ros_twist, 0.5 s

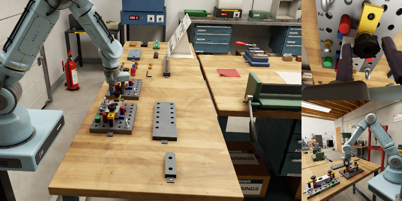R 402 253 92, 0 0 -100, 92 40 0, 41. Base. Camera 617 -812 600, -4 89 -45, 100 5 2

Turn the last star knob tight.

twist: {linear: {x: 0.025, y: -0.015, z: -0.001}, angular: {x: 0.01, y: 0.00, z: 1.64}}
gripper: {position: 0.041}
cmd_vel: {linear: {x: 0.000, y: 0.000}, angular: {z: 0.000}}
